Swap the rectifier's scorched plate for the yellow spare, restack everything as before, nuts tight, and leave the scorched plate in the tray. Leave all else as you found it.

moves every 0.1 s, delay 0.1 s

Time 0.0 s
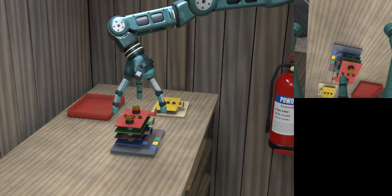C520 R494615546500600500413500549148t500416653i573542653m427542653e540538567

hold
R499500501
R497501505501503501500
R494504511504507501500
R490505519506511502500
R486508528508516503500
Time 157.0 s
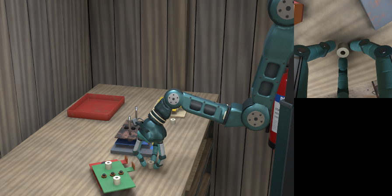C520 R503674559497600500598503520031t500476652i521512652m480512652e586625548

R500468500t500484500i514508500m486508500
R500461500t500483500i516509500m484509500
R499457500t500483500i516509500m484509500
R499456501t500483500i516509500m484509500
R499457505500501500500t500482500i516509500m484509500
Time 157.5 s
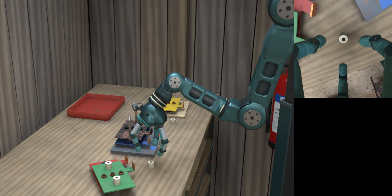C520 R503657559496600500598504520073t500454653i539522652m462522653e582624549

R498459510500502499500t500482500i516509500m483510500
R496465516500504499500t500482500i516509500m483510500
R494473521500506499500t500483500i516509500m484509500
R494482526500507499500t500483499i515509499m486508499
R493489530500507499500t500490499
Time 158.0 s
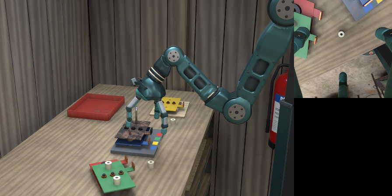C520 R501638565497600500599503514131t500426653i563537653m436537653e571620553

R492495532500508499500t500496500i505503500
R492498532500508499500
R492500532500508500500
R492500532500509500500
R492500532500509500500
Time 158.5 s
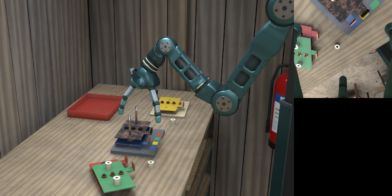C520 R497635582498600500600502500148t500416653i574543652m427542652e565617560

R493500532500508499500
R492500533501508499500
R492500532501508500500
R493505529500508500500
R495510525500507500500
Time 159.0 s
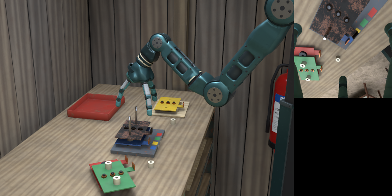C520 R493635599500600500599500485148t500416653i574542653m427542652e559612568

R496514515501504500500
R498516506
R500511501
R500504500500500500500
hold
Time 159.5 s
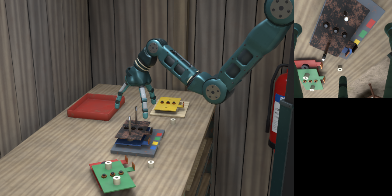C520 R492641606500600500598500478148t500416653i574542653m427542652e559611570

R500499499
hold
hold
R500500500
hold
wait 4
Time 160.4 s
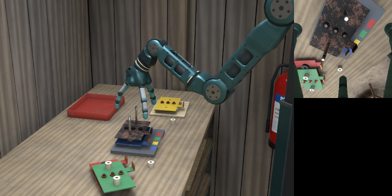C520 R492641606500600500598500478148t500416653i574542653m427542652e559611570

hold
R500508500
R500516500
R501523499
R500526499
R500528499
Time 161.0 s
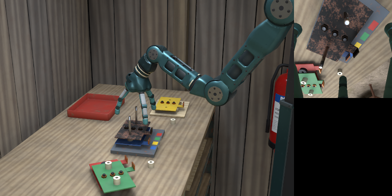C520 R492648606500600500598500478148t500416653i574542653m427542652e561612569

R500527500
R500526500
R501523500
R500518500
R500512500
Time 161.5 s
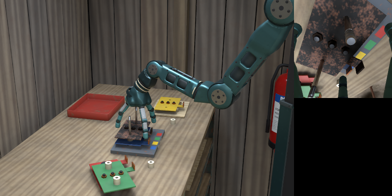C520 R492662606500600500598500478148t500416653i574542653m427542652e564614567

R500506500
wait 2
R500500500t500503500i497498500m503498500
Rt500509500i492495500m508495500
Rt500512500i490494500m511494500
Ri491495500m510494500
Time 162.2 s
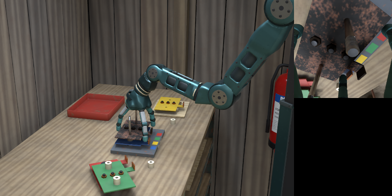C520 R492664606500600500598500478139t500421653i568539653m433539653e564615567

Rt500496500i491495499m510494500
Rt500498501i498499500m501499500
Rt500503501i497498501m505497501
Rt500510502i494496502m508496502
hold
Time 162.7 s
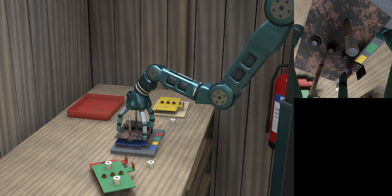C520 R492664606500600500598500478128t500421652i560535653m441534653e564615567

Rt500512502i490494501m511494501
hold
hold
hold
R500491500
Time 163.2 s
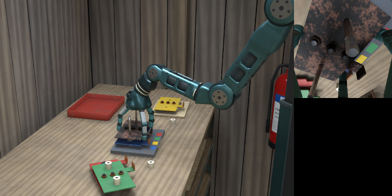C520 R492664606500600500598500478124t500421652i558533653m443533653e564615567

R500481500
R499473501
R500470500
R500468500
R500468500
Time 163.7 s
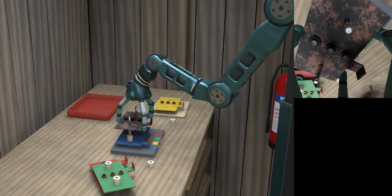C520 R492653606500600500598500478124t500421652i557533653m444533653e563614568

R500469500
R500469499
R499471497
R496474494500498500500
R490483485500495500500
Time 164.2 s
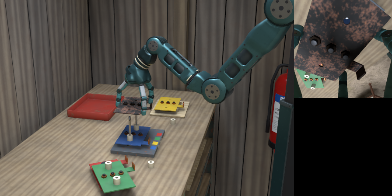C520 R491638606500600500598500478124t500421652i557533653m444533653e559611570

R483492474500493500500
R477498464500491500500
R473499459500490500500
R473499457500489501500
R474499457500489501500
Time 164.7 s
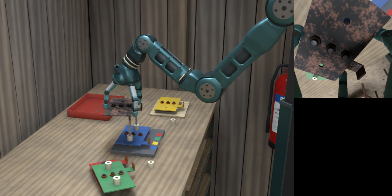C520 R480635589500600500600500493124t500421652i557533653m444533653e552608566

R477499456500489500500
R479499454499489500500
R481499453499489501500
R483499453500489501500
R485499455500490501500
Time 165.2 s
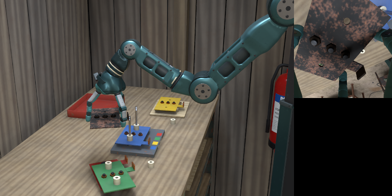C520 R469635565500600500599500514124t500421652i557533653m444533653e545605557

R487499459500491500500
R490499469499493500500
R493498480499496501500
R497499491
hold
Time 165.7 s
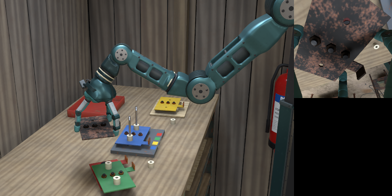C520 R463635549500600500597500526124t500421652i557533653m444533653e541602549

hold
R501499500500499500500
R500499500
R500499500500500500500 B497500500
B490500500
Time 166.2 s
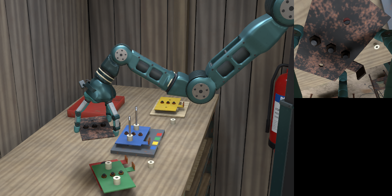C520 R463635549500600500596500527124t500421652i557533653m444533653e541602549

B479500502
B467500508
B457499513
B448498515
B442498513
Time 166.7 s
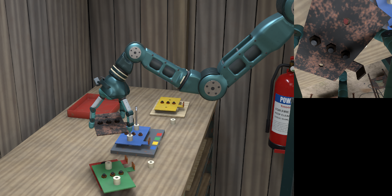C520 R476635559500600500597500525124t500421652i557533653m444533653e552602556

B436497511
B433497509
B430497507
B431497504
B434497503
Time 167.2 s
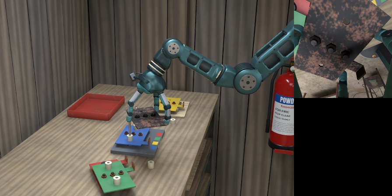C520 R507635571500600500596500527124t500421652i557533653m444533653e582602570

B439498501
B445498498
B454498498
B463498498
B473498497
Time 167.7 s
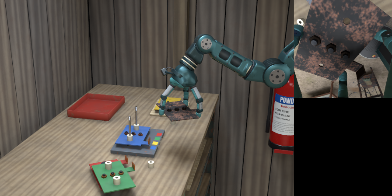C520 R533634584500600500596500528124t500421652i557533653m444533653e609602585

B484498496
B495498495
B500498490
B501498482
B500498471
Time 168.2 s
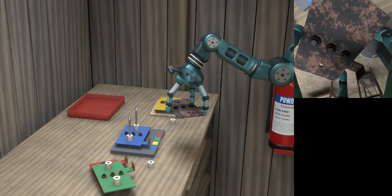C520 R537635591500600500597500526124t500421652i557533653m444533653e615602590

R502498502 B500498460
R502497503 B500498449
B500498439
B500498433
R500500500 B499498427
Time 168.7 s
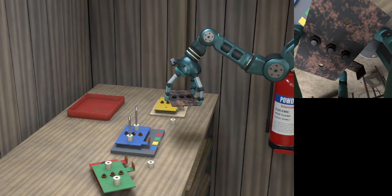C520 R539635619500600500600500508124t500421652i557533653m444533653e615602602

B499498423
R502499501 B499498420
B500498418
B499498420
B499498424
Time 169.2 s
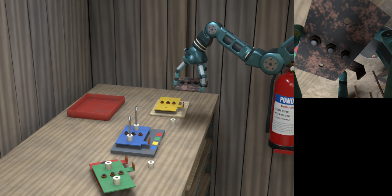C520 R552635662500600500598500479124t500421652i557533653m444533653e620602624

R499499499 B499498429
B499498435
B498498443
B498498452
R500499499 B498497461
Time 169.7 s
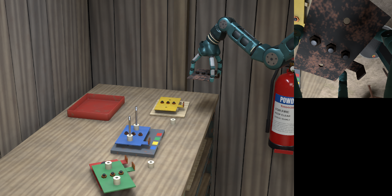C520 R571635693500600500590500456124t500421652i557533653m444533653e629602641

B499497472
R499499498 B499497483
R498499498 B501497494
R499499498 B508497500
B521497503
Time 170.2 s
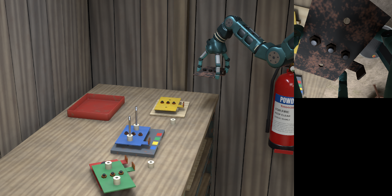C520 R579635702500600500586500450124t500421652i557533653m444533653e633602646

B535498508
B546499515
B554499514
B561500513
B565500513
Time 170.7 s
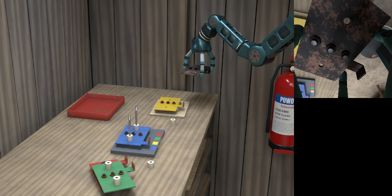C520 R559635710500600500586500448124t500421652i557533653m444533653e616602652

B565501512
B562501510
B558502509
B550502508
R501498499 B540502506
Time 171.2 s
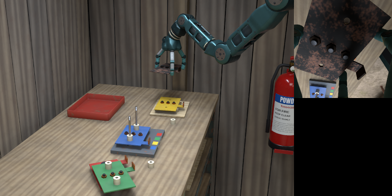C520 R526635718500600500586500450124t500421652i557533653m444533653e584602662

B528502504
B516502503
hold
hold
hold
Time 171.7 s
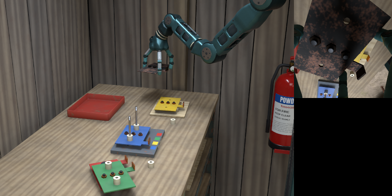C520 R514635720500600500587500451124t500421652i557533653m444533653e570602665

hold
hold
hold
hold
hold
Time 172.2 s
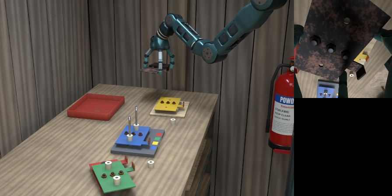C520 R515635720500600500587500450124t500421652i557533653m444533653e571602665

hold
R493495496500499501500 B500500500
R483491492501498501500
R472485487501497501500
R464480483501496502500
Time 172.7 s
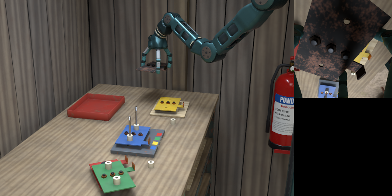C520 R511633718499600500588501452124t500421652i557533653m444533653e569601664

R460477480501496503500
R459477480501496503500
R459477480501496503500
R459477480501495503500
R459477480501495503500
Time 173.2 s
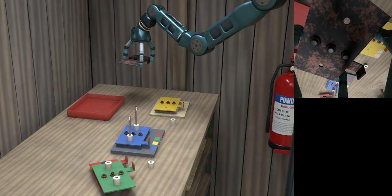C520 R489621708495600502591505459124t500421652i557533653m444533653e557593662

R458477480501496503500
R458477480501496503500
R459477480502495503500
R459476480502495503500
R459477480501496503500
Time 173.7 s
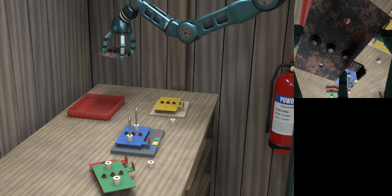C520 R467610697491600503594510467124t500421652i557533653m444533653e544579659

R460477481501496503500
R463479483501496503500
R472483486501497503500
R482489491500498502500
R491494496500499502500
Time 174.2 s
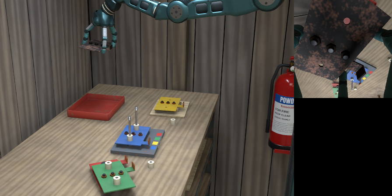C520 R449600688487599504595514473124t500421652i557533653m444533653e533558655

hold
hold
hold
hold
R500501500
R500505500e499503500
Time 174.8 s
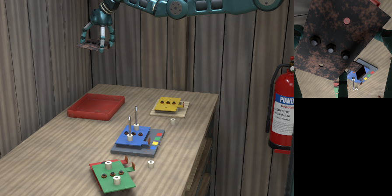C520 R447599688485599504595515474124t500421652i557533653m444533653e532554654

R500510500e499509500
R501515500e499516501
R500519500e500518500
R500521500e499519500
R500520500e500519500
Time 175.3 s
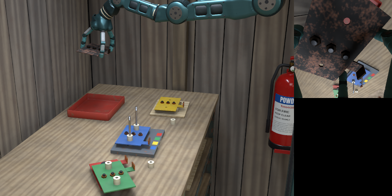C520 R447606688485599504595515474124t500421652i557533653m444533653e532560654

R501517500e499518501
R501513500e499516501
R501514500e499516501
R500514500e499514500
R500513500e499514500
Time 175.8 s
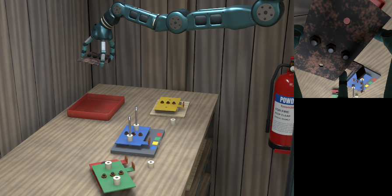C520 R447616688485599504595515474124t500421652i557533653m444533653e532569654

R500514500e499515500
R500515500e500516500
R501515500e499517500
R501513500e499516500
R500514500e499515500
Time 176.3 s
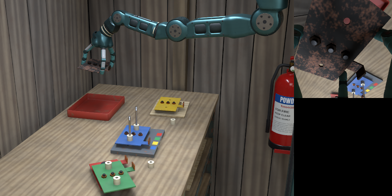C520 R447623688485599504595515474124t500421652i557533653m444533653e532577654

R500516499e499517500
R500516499e500517500
R500514500e500515500
R501512500e499514501
R501513500e499514501
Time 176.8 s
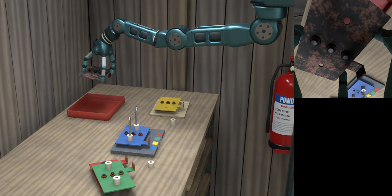C520 R447633688485599504595515474124t500421652i557533653m444533653e532586654

R501512500e499514501
R500513500e499513500
R500513500e499514500
R500512500e499514500
R500513500e499516500
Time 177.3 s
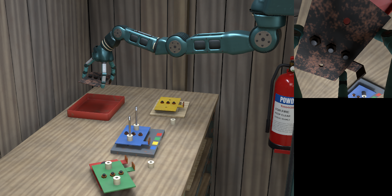C520 R447640688486599504595515474124t500421652i557533653m444533653e532593654

R501517500e499518500
R501515500e499516500
R500513500e499514500
R500514500e499515500
R500515499e499516500
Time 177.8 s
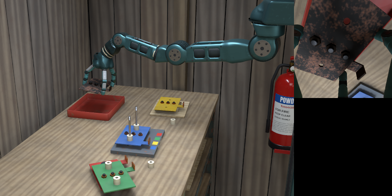C520 R447648688485599504595515474124t500421652i557533653m444533653e532601654

R500515499e499517500
R500515500e499516500
R501515500e499517501
R501514500e499516501
R500513500e500514500
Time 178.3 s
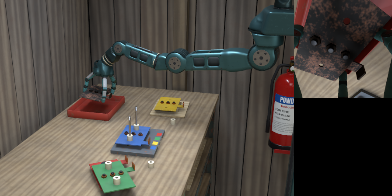C520 R447657688486599504595515474124t500421652i557533653m444533653e532610654

R500512500e499514501
R500510500e499514500
R500506500e499510500
Re498504500
hold
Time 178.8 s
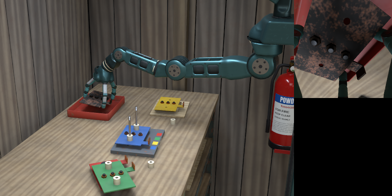C520 R447663688485599504595515474124t500421652i557533653m444533653e532617654

hold
hold
hold
R501507500
R502513499500499500500
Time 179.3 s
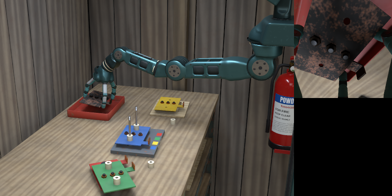C520 R447663688485599504595515474124t500421652i557533653m444533653e532617655

R502517499
R500517500
R500515500
R500511500
R500505500t500508502i498499501m502499501
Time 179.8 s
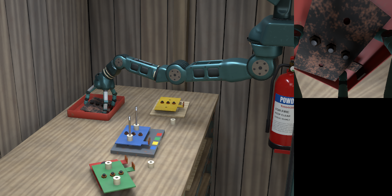C520 R447672688486599504596515475124t500421652i557533653m444533653e533621654

Rt500500502i508505501m492505501
Rt500495500i515508499m485509499
Rt500495500i515509498m484509498
Rm490506498
Ri503502499m497502499
